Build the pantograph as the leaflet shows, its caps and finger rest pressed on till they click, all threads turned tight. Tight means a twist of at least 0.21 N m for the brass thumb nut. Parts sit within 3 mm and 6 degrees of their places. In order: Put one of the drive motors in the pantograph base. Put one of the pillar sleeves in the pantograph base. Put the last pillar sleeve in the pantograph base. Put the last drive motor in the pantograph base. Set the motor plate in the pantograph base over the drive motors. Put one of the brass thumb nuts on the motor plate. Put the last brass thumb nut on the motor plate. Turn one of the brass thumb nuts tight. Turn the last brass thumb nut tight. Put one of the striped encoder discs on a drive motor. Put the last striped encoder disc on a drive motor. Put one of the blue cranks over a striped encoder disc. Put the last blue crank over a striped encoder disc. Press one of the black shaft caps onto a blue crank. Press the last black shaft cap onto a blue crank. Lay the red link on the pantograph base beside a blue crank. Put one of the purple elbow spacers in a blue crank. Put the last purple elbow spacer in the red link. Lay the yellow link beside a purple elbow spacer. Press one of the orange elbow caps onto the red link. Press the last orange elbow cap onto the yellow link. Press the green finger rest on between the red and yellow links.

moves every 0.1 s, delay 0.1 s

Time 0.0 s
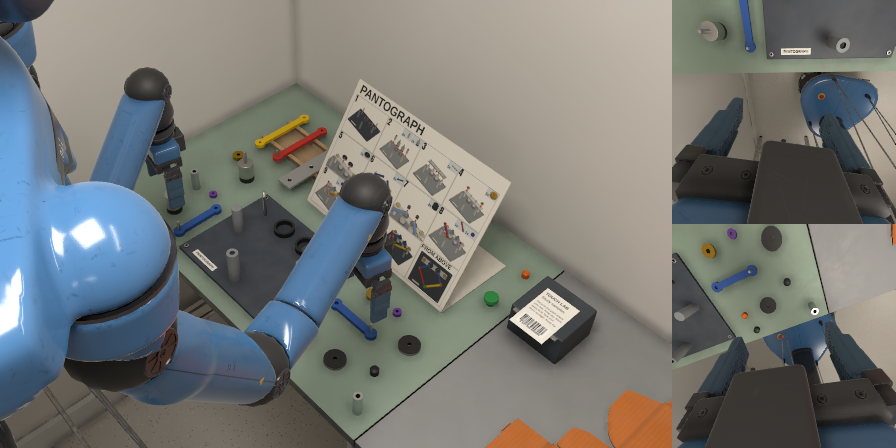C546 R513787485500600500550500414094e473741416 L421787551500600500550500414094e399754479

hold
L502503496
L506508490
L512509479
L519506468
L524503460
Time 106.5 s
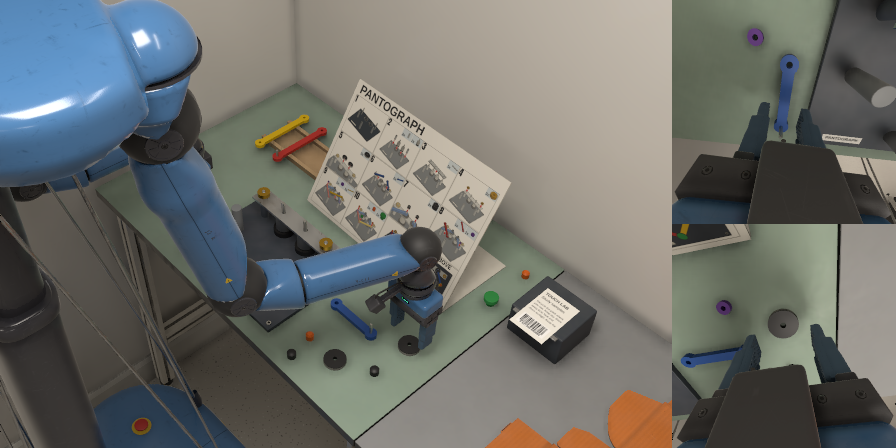C546 R537833500500600500567500425062e462766473 L427830584500600500563500422035e361767539

R500523500
R499519500
R500512500
R500505500
hold
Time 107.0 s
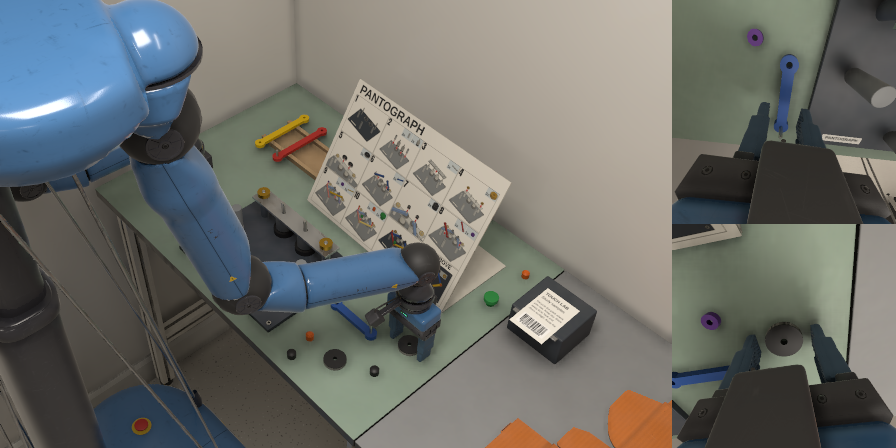C546 R537842500500600500567500425062e464765473 L427830584500600500563500422035e361767539

hold
R500500500500499500460
R500500500500499500460
R500500500500500500460
hold
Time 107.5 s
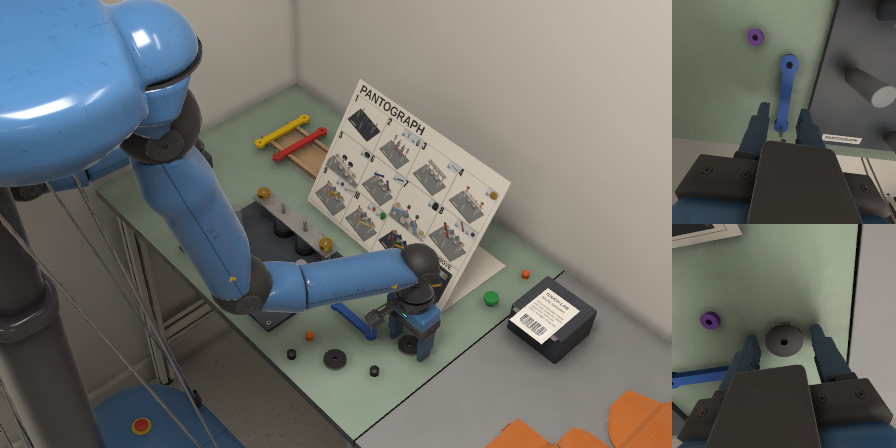C546 R537842500500600500567500426048e464765473 L427830584500600500563500422035e361767539

R500500500500500500460
R500500500500500500490
R500500500500500500490
R500500500500500500490
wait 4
R498493502
R495486506
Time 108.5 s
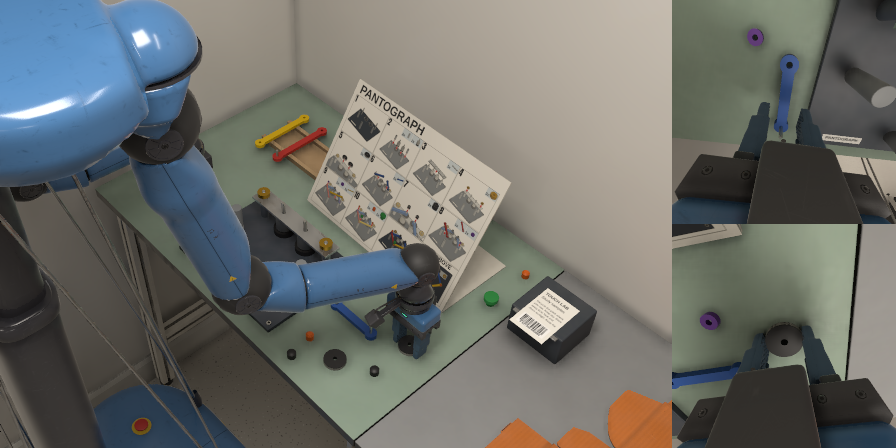C546 R537841500500600500567500426042e463765473 L427830584500600500563500422035e361767539

R487482515
R478479526
R472478533
R469479536
R469480538500500501500
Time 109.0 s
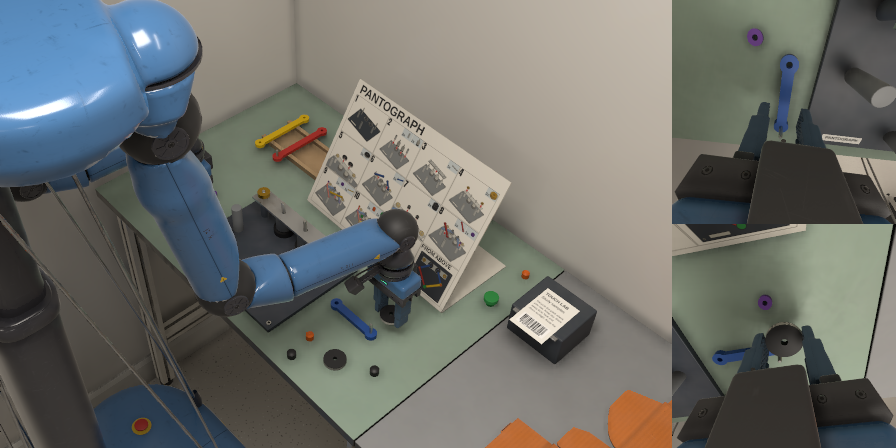C546 R525829515501600500567499426042e456767474 L427830584500600500563500422035e361767539

R468481538
R468481538
R469481538
R469482539
R468484539
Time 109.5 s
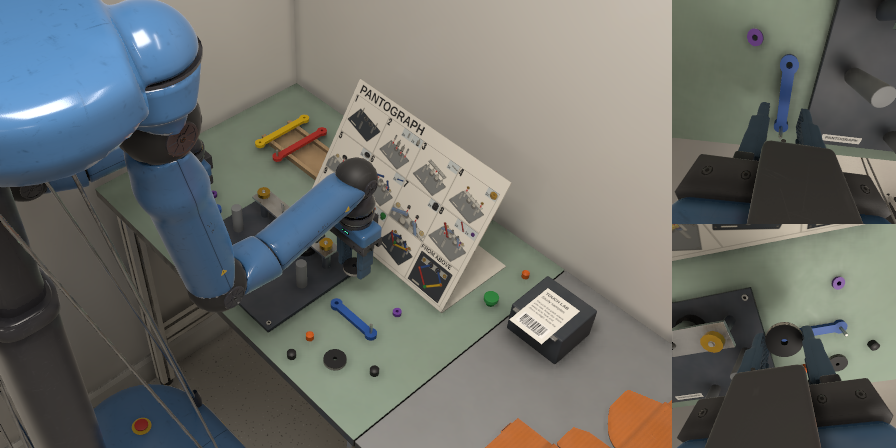C546 R507819536500600500567499426042e454766477 L427830584500600500563500422035e361767539

R468487539
R468489538
R473491533
R479494525
R485496519
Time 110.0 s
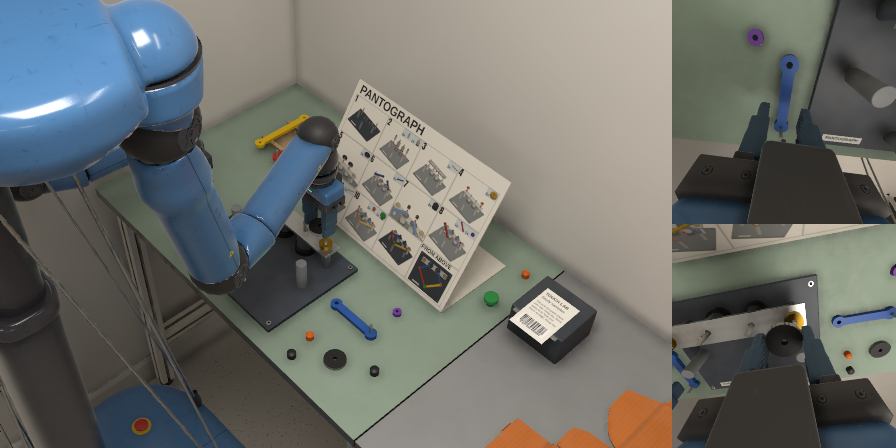C546 R492814554500600500567500426042e454765485 L427830584500600500563500422035e361767539

R488497515
R490498513
R490501512
R493506508
R497509504
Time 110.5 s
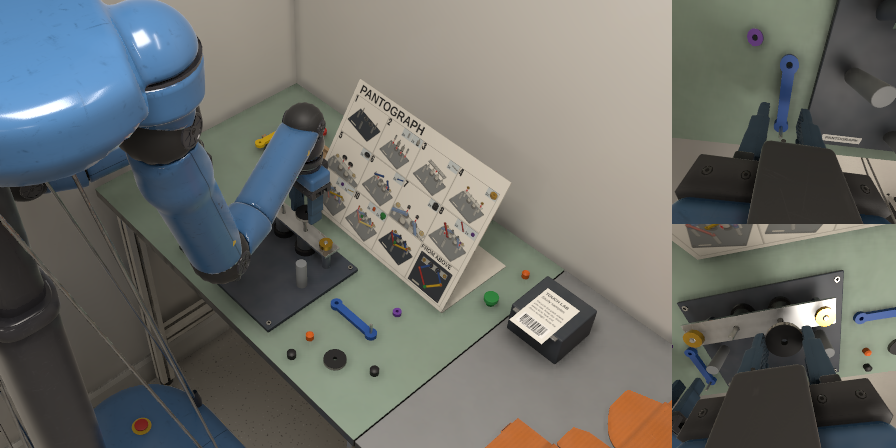C546 R486814561500600500567500426042e454764489 L427830584500600500563500422035e361767539

R499506501
hold
hold
hold
R501503500
R501506500
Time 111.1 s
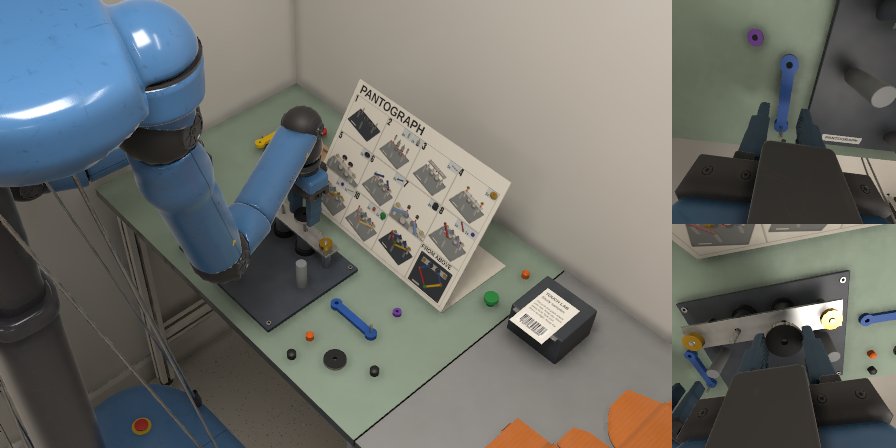C546 R486816562500600500567500426042e454764489 L427830584500600500563500422035e361767539

R500506500
R500506500
R500506500
R500507499
R500511499
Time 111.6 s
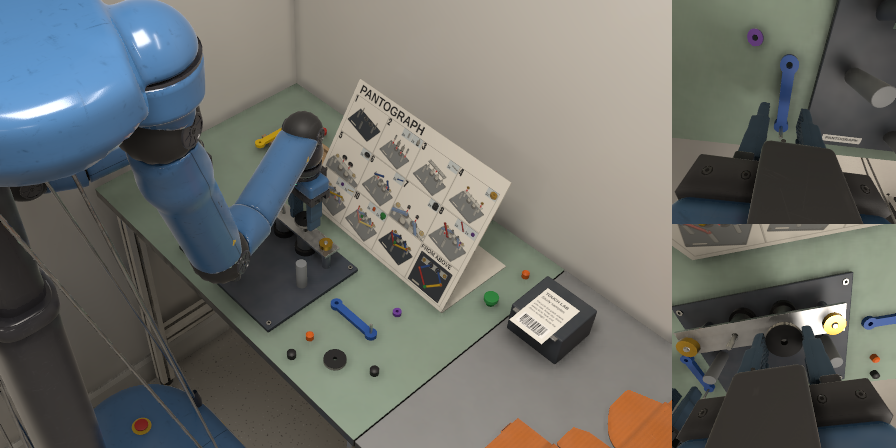C546 R486820562500600500567500426042e454764489 L427830584500600500563500422035e361767539

R500514500
R500512500
R500508500
R500504500
hold
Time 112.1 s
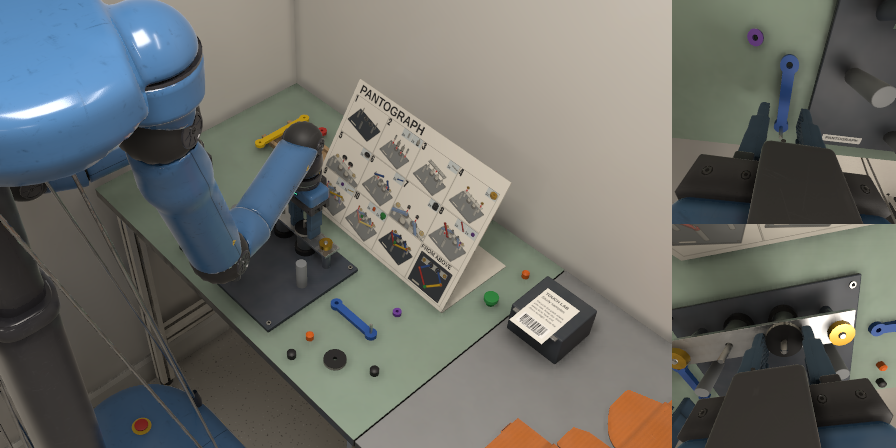C546 R486826562500600500567500426042e454764489 L427830584500600500563500422035e361767539

hold
R500500500500500500514
hold
hold
hold
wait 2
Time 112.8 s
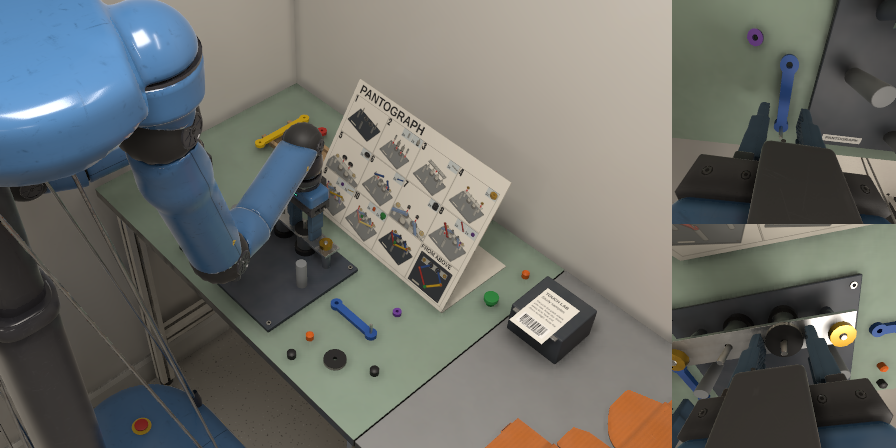C546 R486826562500600500567500426056e454764489 L427830584500600500563500422035e361767539

R500496500
R500490500
R501481495
R503472487
R506476474500500500506
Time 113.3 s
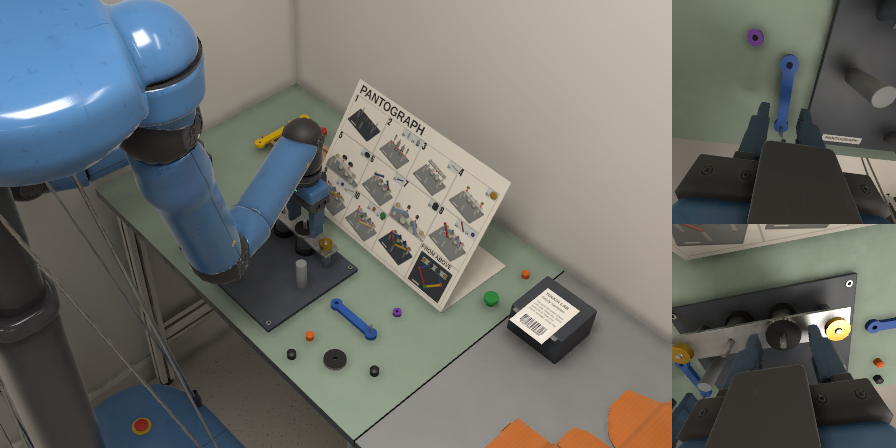C546 R487819560500600500567500426056e453765487 L427830584500600500563500422035e361767539

R509491459
R511503450
R511508448
R511510449
R511512449
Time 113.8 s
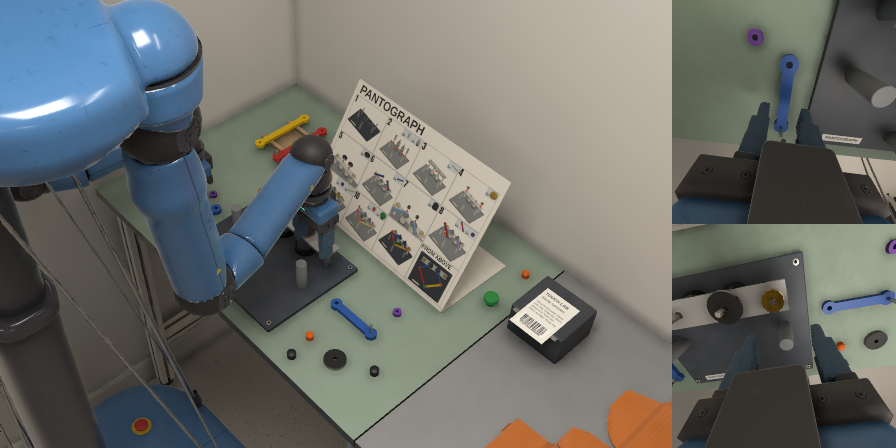C546 R493818533500600501567501426062e446768469 L427830584500600500563500422035e361767539

R511513450
R511515450
R511516451
R511516451
R511514455
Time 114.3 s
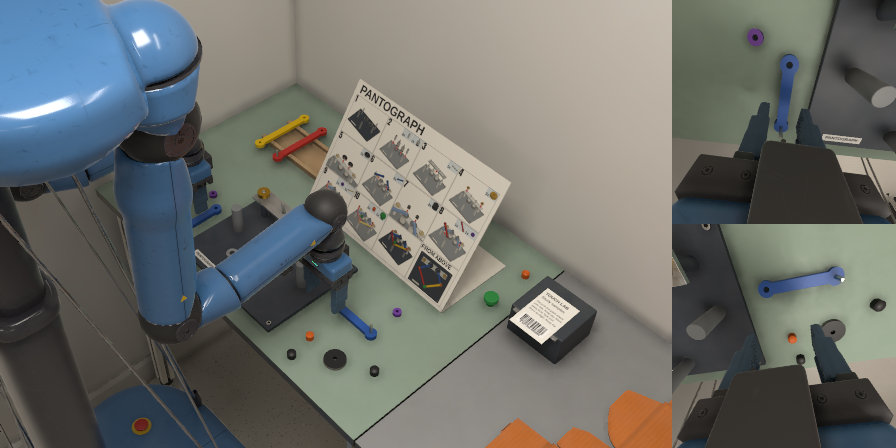C546 R498825508499600501567501426062e434767459 L427830584500600500563500422035e361767539

R509512461
R506510471
R504507481
R503504490
hold
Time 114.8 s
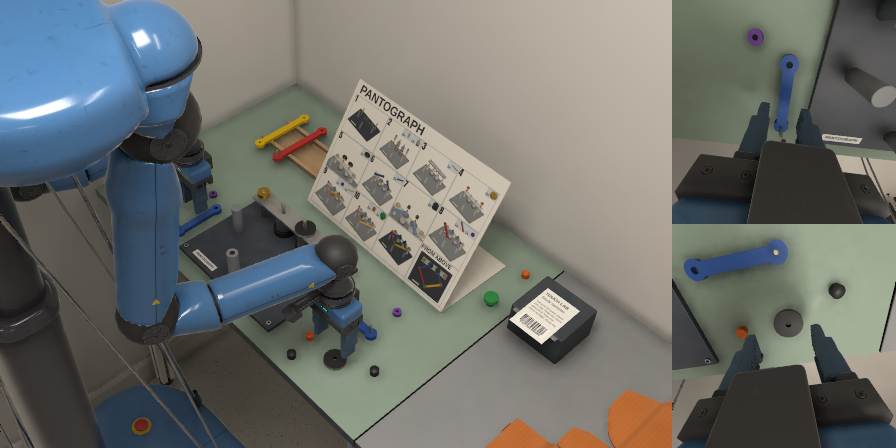C546 R502830492500600501567501426062e429766460 L427830584500600500563500422035e361767539

hold
hold
R500506500
R500513499
R500520499
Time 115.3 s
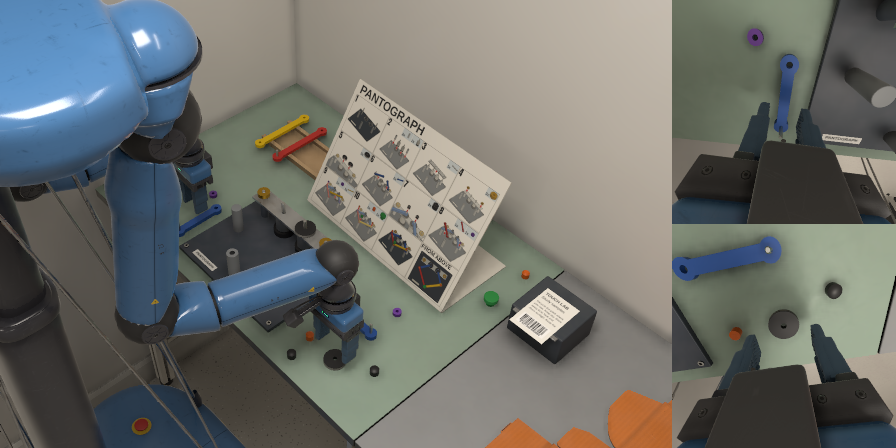C546 R502833491500600500567500426062e429766460 L427830584500600500563500422035e361767539

R499524500
R499519500
R500511500
R500505500
hold
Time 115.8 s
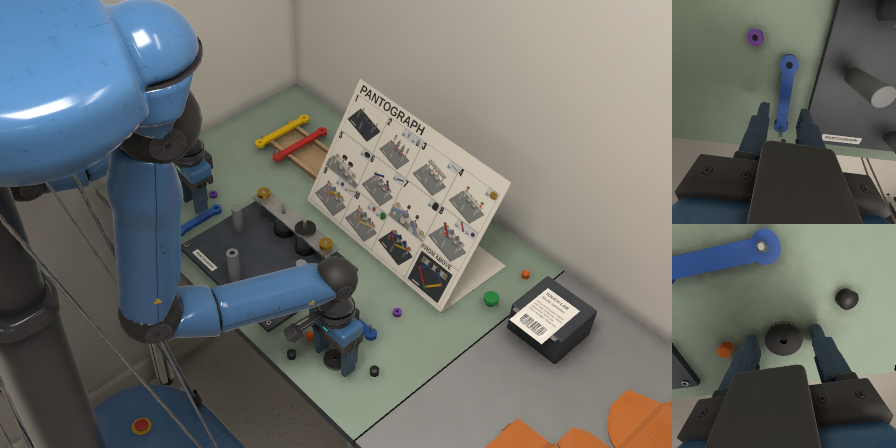C546 R502842491500600500567500426062e430766460 L427830584500600500563500422035e361767539

hold
R500500500500500500460
R500500500500500500460
R500500500500500500460
hold
R500499500500500500460
R500499500500500500460
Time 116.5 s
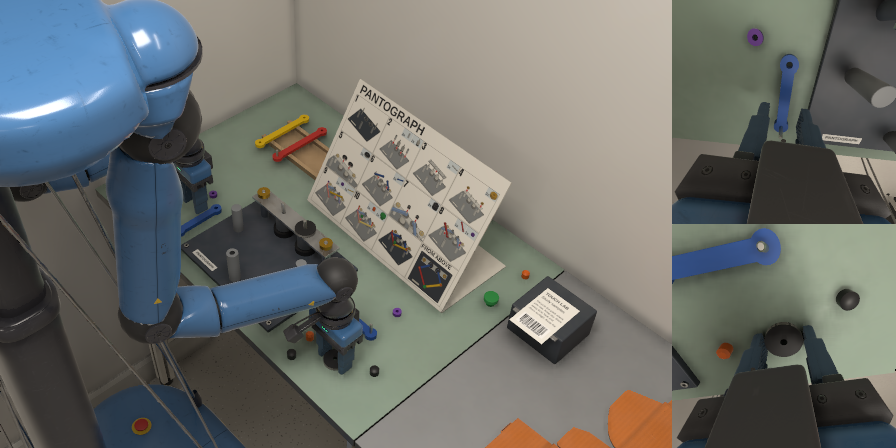C546 R502842491500600500567500426042e430766460 L427830584500600500563500422035e361767539

R500500500500500500490
R500500500500500500490
R500500500500500500490
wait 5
R499493502
R498486506
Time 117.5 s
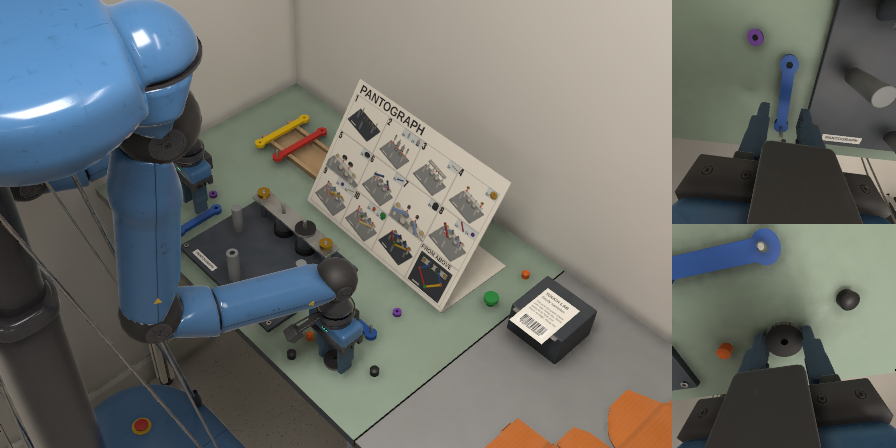C546 R501841492500600500567500426042e430766460 L427830584500600500563500422035e361767539

R495480517
R490476529
R487475537
R487476542
R487476544
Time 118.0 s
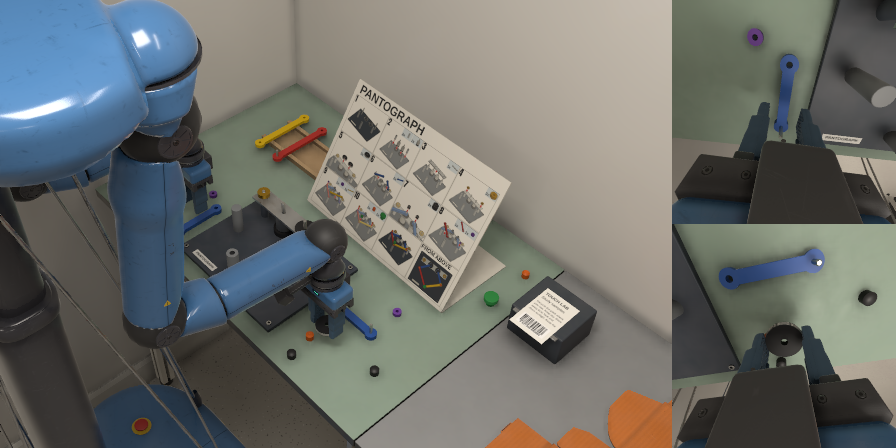C546 R496828508501600499567499426042e434767458 L427830584500600500563500422035e361767539

R486477544
R485479545
R485482547
R484486548
R484490549
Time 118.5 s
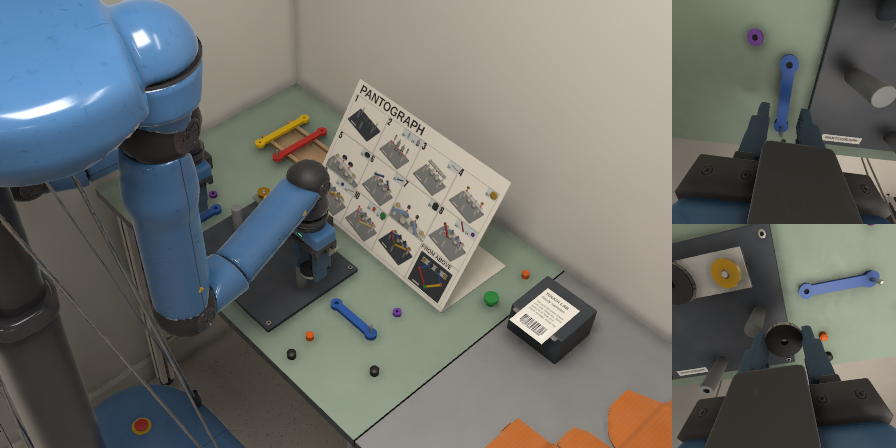C546 R487817536500600500567499426042e444768467 L427830584500600500563500422035e361767539

R484491549
R484491549
R484492548
R485494546
R488495537
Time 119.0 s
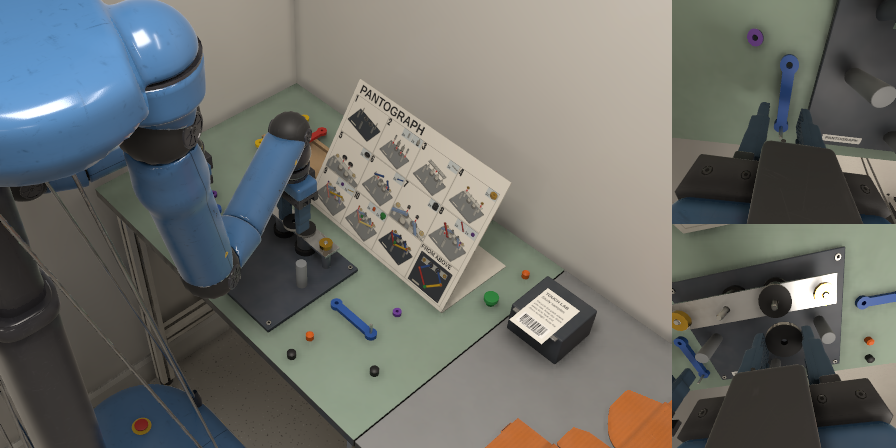C546 R479814560500600499567499426042e451765486 L427830584500600500563500422035e361767539

R491496528
R493498521
R495499517
R495500515
R495502514
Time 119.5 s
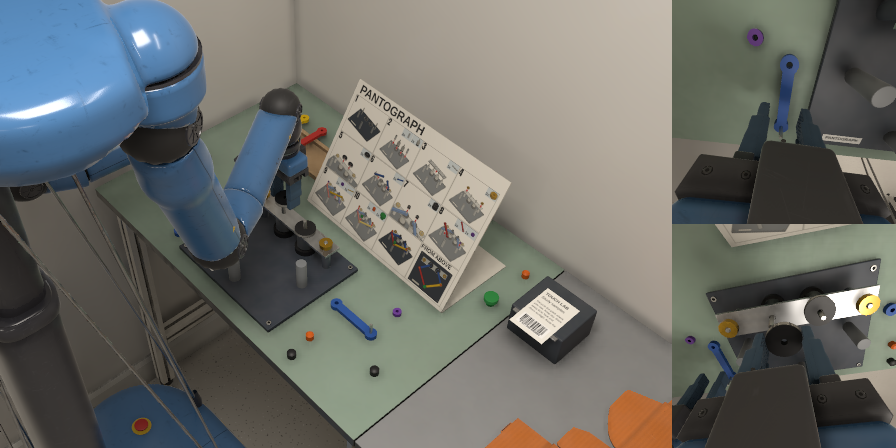C546 R476813572500600500567500426042e453762496 L427830584500600500563500422035e361767539

R497506510
R499510504
hold
R500501499
hold
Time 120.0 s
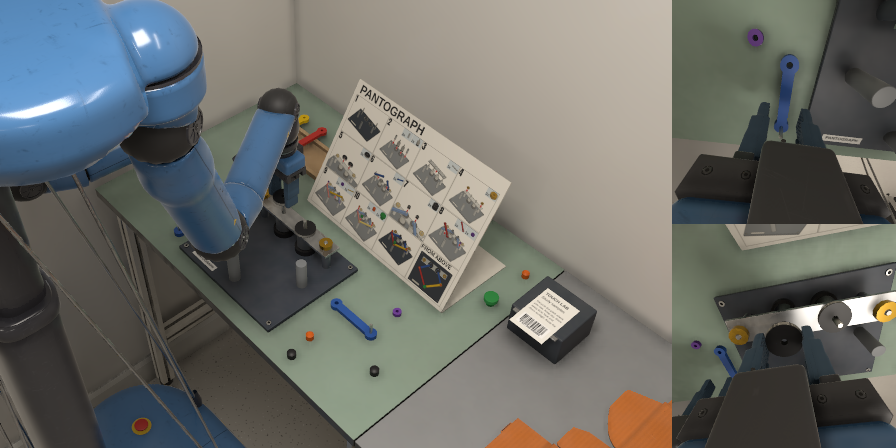C546 R475816575500600500567500426042e453761498 L427830584500600500563500422035e361767539

hold
R500503500
R500506500
R500506500
R500506500
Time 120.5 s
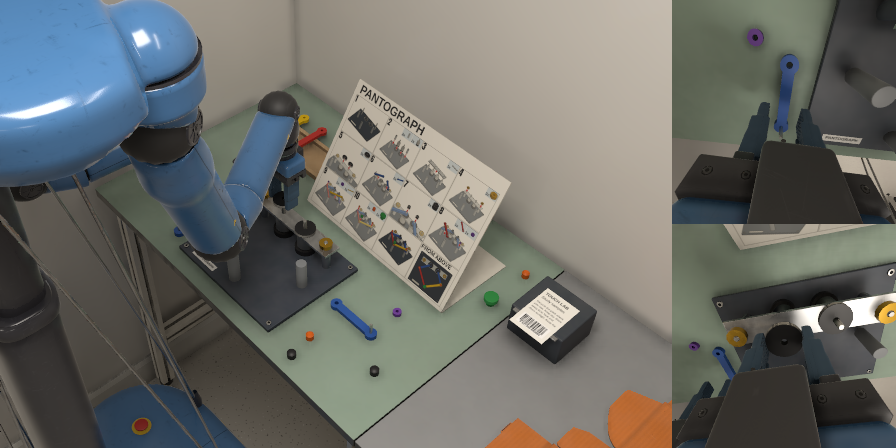C546 R475818575500600500567500426042e453762498 L427830584500600500563500422035e361767539

R499506500
R499507500
R500511500
R500514500
R500512500
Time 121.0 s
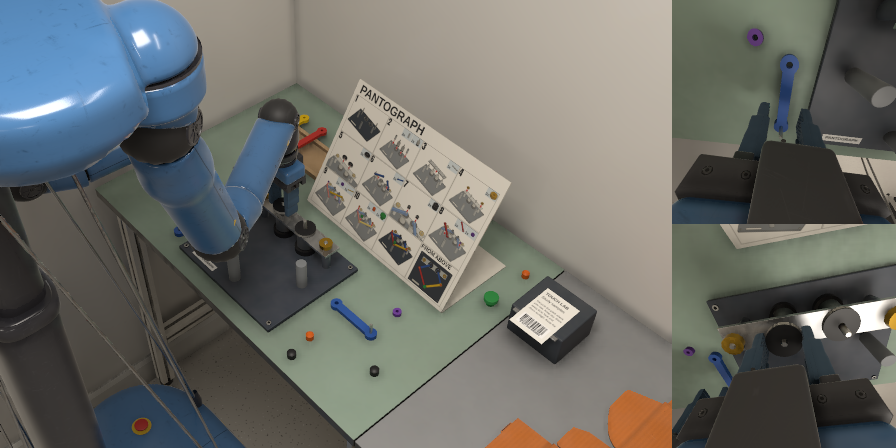C546 R475824575500600500567500426042e453762498 L427830584500600500563500422035e361767539

R500508500
hold
hold
R500500500500500500514
hold
hold
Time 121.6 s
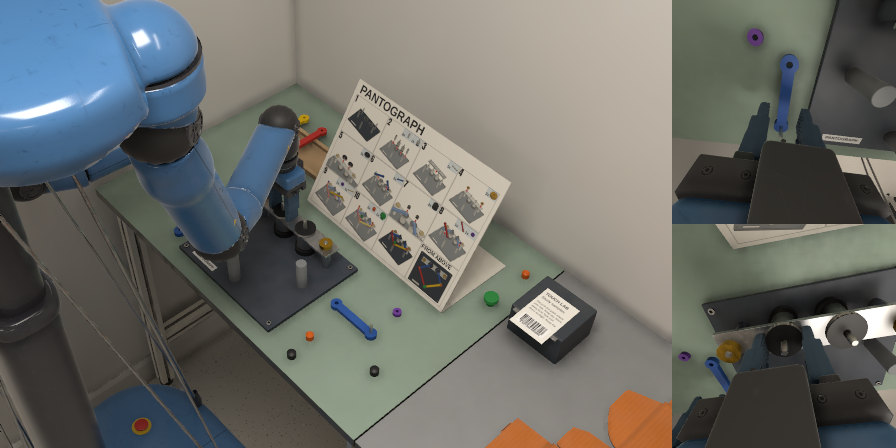C546 R475826575500600500567500426042e453761498 L427830584500600500563500422035e361767539

hold
hold
hold
R500499500
R500493500
R501486499500499500500
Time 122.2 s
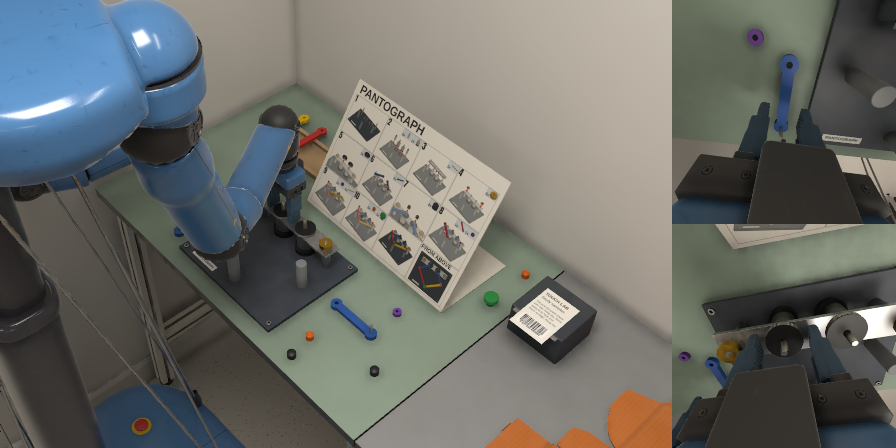C546 R475824575500600500567500426056e453761498 L427830584500600500563500422035e361767539

R504478492500495500500
R510473483500488500478
R518480471500478500500
R524492461500470500500
R527501456499467500500
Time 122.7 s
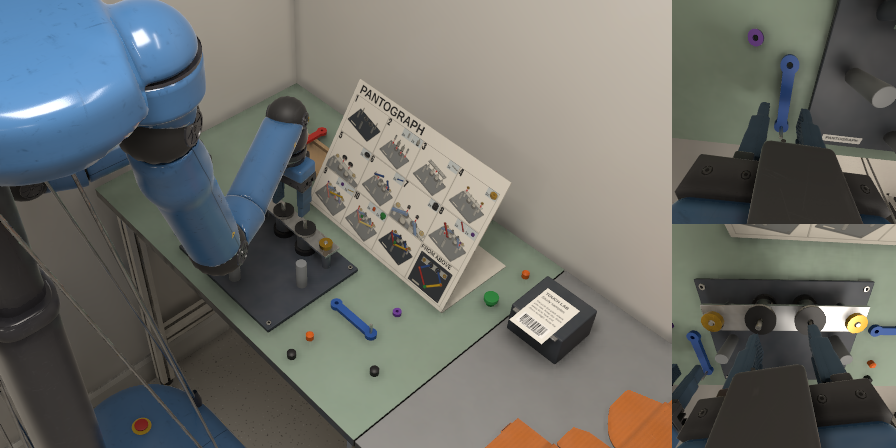C546 R484814560500600501590501456040e453764489 L427830584500600500563500422035e361767539

R527504455499466499500
R527507456500467499500
R527510456500467500500
R526512457499467500500
R526514457499467499500
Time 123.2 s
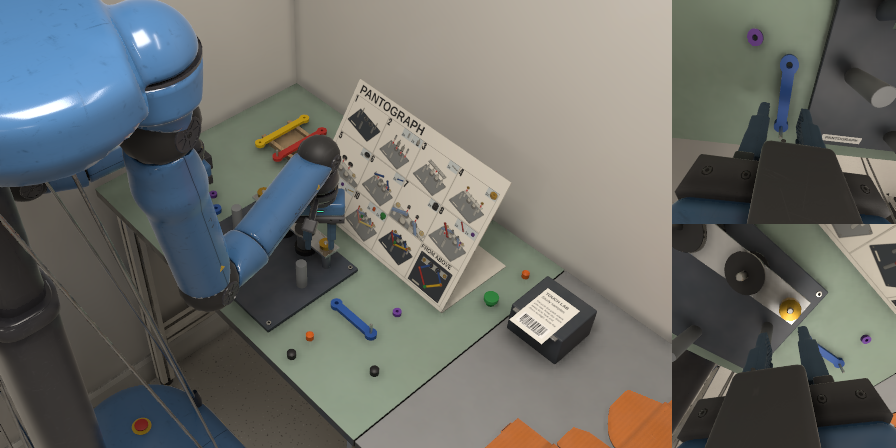C546 R497819538499600500599501512034e450767474 L427830584500600500563500422035e361767539

R526517458500468499500
R524519461500470499500
R521519466499475499500
R517515473499480499500
R511511481499486500500
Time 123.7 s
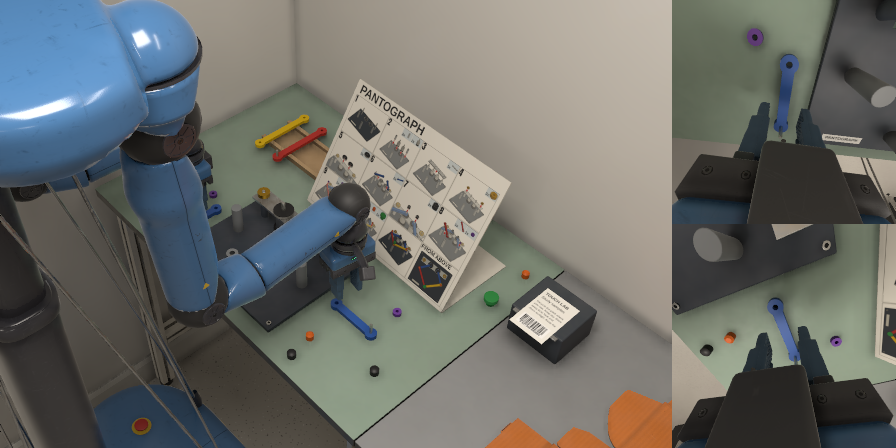C546 R509828519500600500580500560034e446768468 L427830584500600500563500422035e361767539

R507507489499491500500
R504503495500496499500
R501500498500499499500
hold
hold
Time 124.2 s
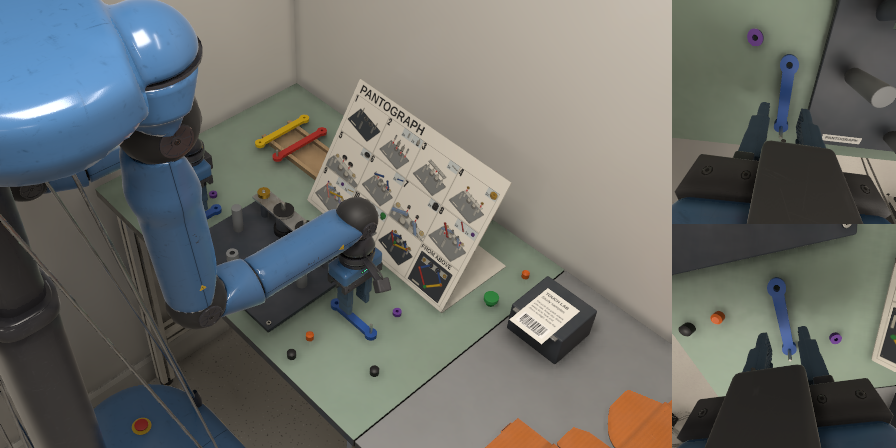C546 R511829515500600500574500567034e446768468 L427830584500600500563500422035e361767539

R500507501
R500515501
R500522500
R500526500
R500520500
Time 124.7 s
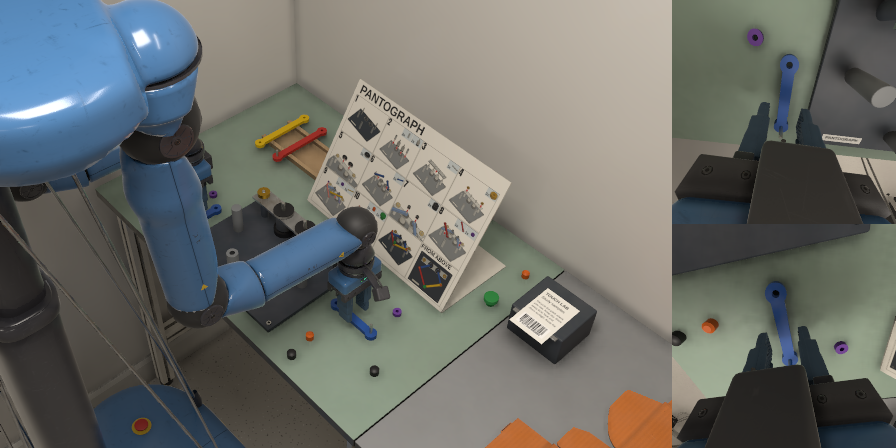C546 R511839516500600500575500567034e447768469 L427830584500600500563500422035e361767539

R499512500
R500505500
R500501500
hold
R500500500500500500466
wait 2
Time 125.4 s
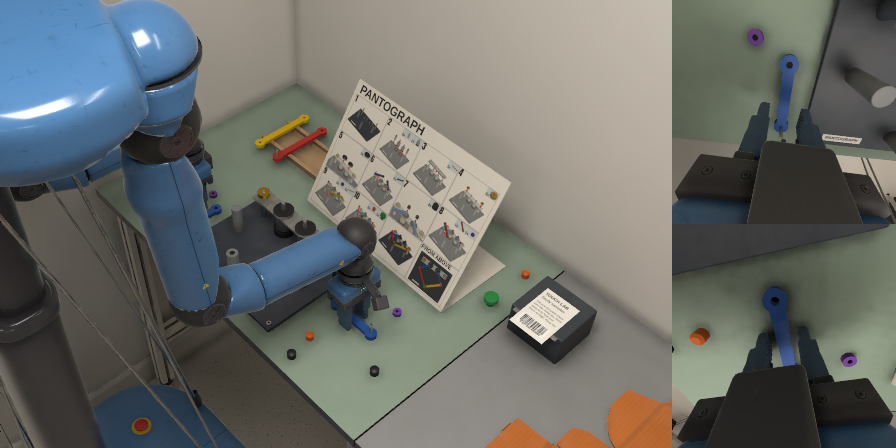C546 R511842516500600500575500567034e448768469 L427830584500600500563500422035e361767539

hold
hold
hold
hold
hold
R499494501
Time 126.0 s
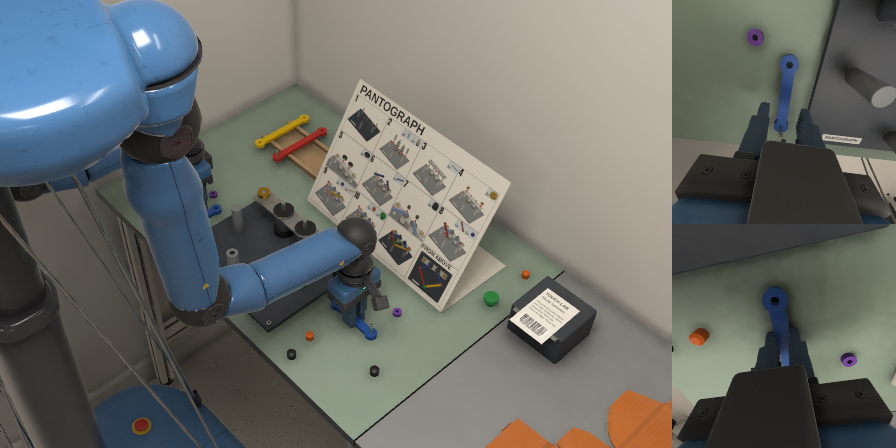C546 R511842516500600500575500567015e448768469 L427830584500600500563500422035e361767539

R497486503500502500500
R493477508500506500500
R489469514500510500500
R485464519500513501500
R483464523500515501500
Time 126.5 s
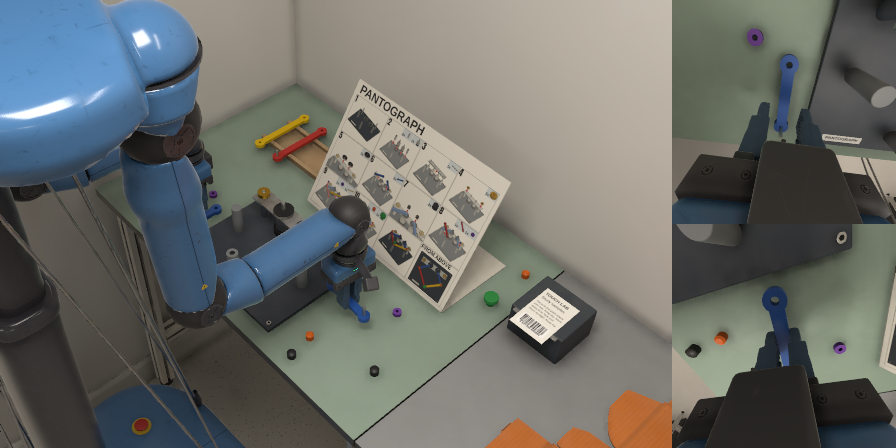C546 R506828522500600500583500555015e446768468 L427830584500600500563500422035e361767539

R480467527500518500500
R477472531500521501500
R476480533500522501500
R476487533500522501500
R479492527500519501500
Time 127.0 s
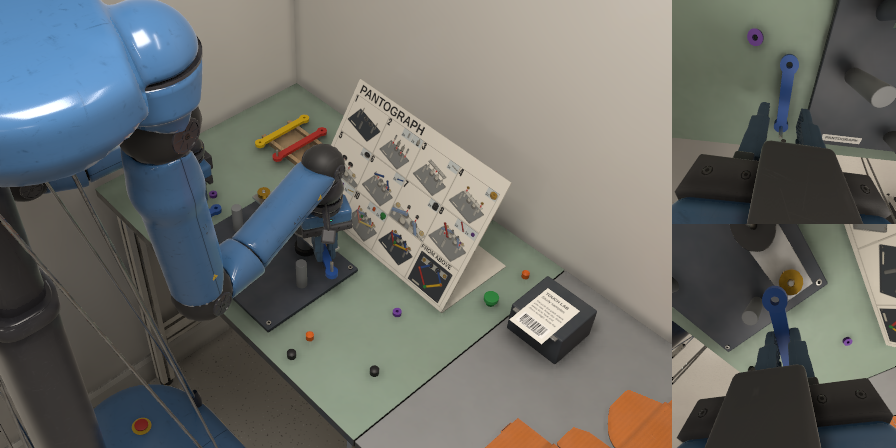C546 R494815538500600499598500520015e449767473 L427830584500600500563500422035e361767539

R485495520501514500500
R489497515501510500500
R490497513500509500500
R491499512500509500500
R491502511500508501500
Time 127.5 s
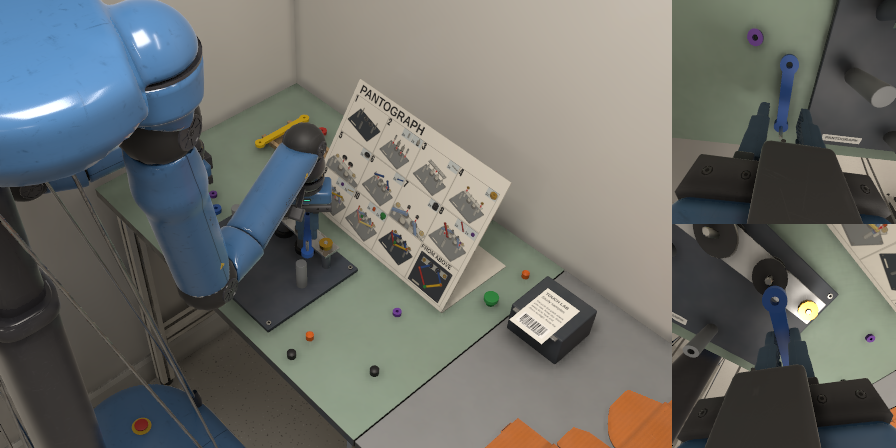C546 R487813548500600500600500496015e450767478 L427830584500600500563500422035e361767539

R494506508
R498508503501501500500
R500506500
hold
hold
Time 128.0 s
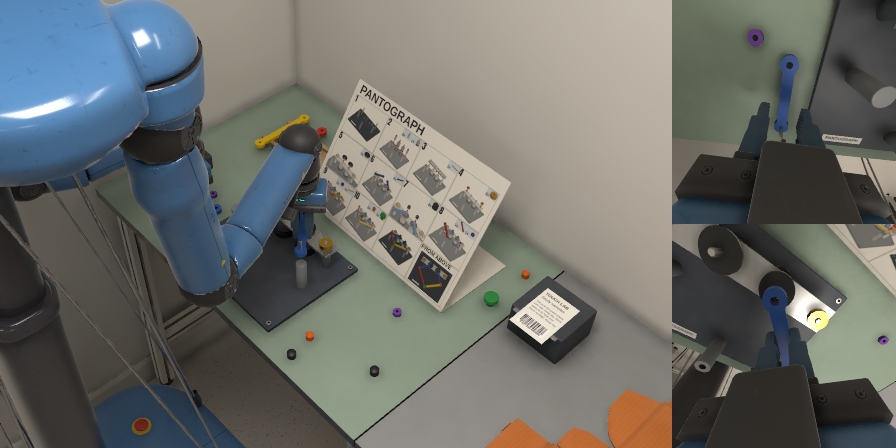C546 R486816549500600500600500494015e450767478 L427830584500600500563500422035e361767539

hold
R500502500 L500502500500499500500
R500505500499501500500 L500504500
R500507500 L500508499500498500500
R500507500 L500512499500497500500
R500508500 L500516499500497500500
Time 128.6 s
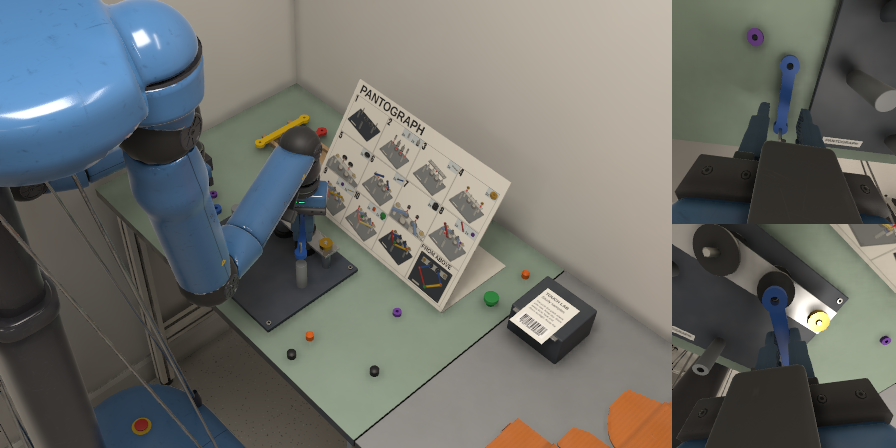C546 R486819549500600499600500493015e450767478 L427833584500600500565500424035e361767539

R499510499 L500517500500497499500
R500510500 L500516500500498499500
R500508500 L500513500
R500504500 L500509500
L500505500
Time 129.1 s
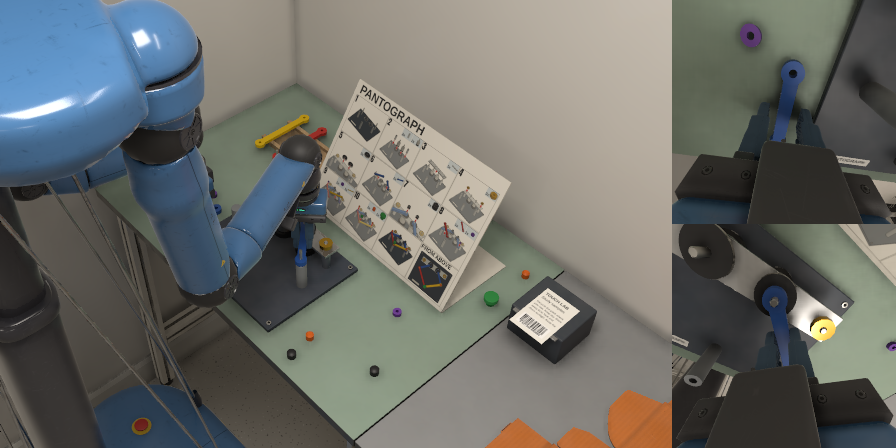C546 R486824549500600500600500493015e450767478 L427842584500600500568499426035e362767540

hold
hold
hold
R500500500500500500513 L500500500500500500466
hold
hold
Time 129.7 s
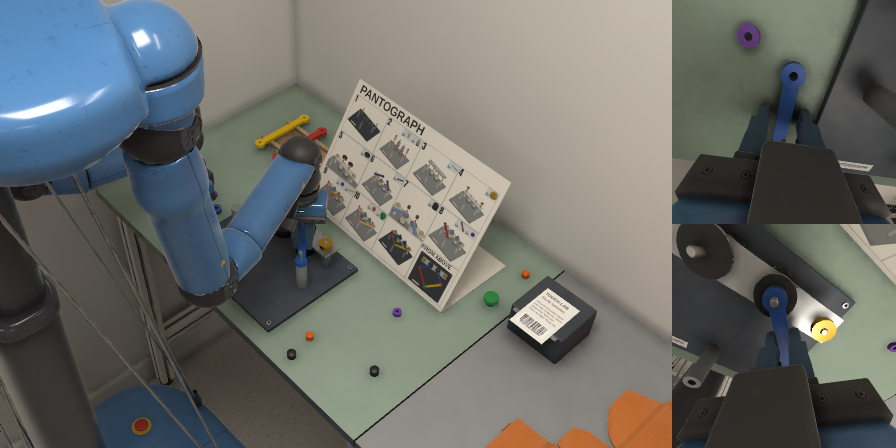C546 R486824549500600500600500493019e450767478 L427842584500600500568499426033e362767540

hold
hold
hold
R500496500 L501496499
R500489500 L502490499500501500500
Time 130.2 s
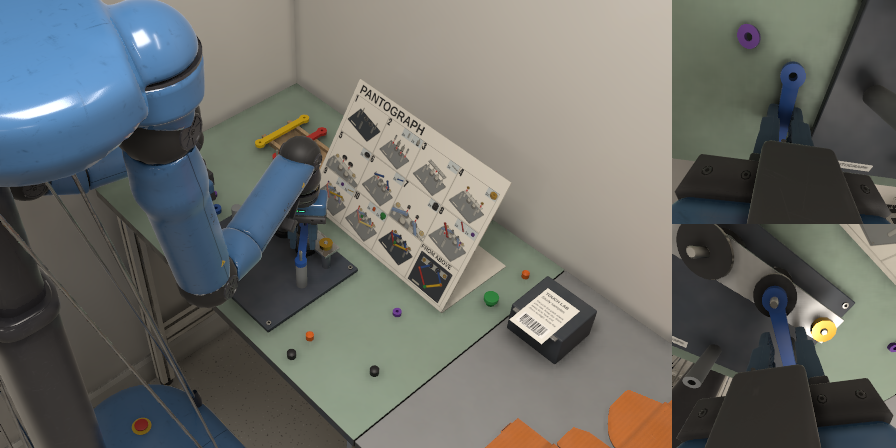C546 R486823549500600500600500493028e450767478 L427842583501600500568499426015e362767540

R503480494500502500508 L507481498500504500500
R508471484500505500500 L515470496500510500500
R515473472500509500500 L522462495500515501500
R521485461500513500500 L528460493500518501500
R524498455500516500500 L534464492500521500500
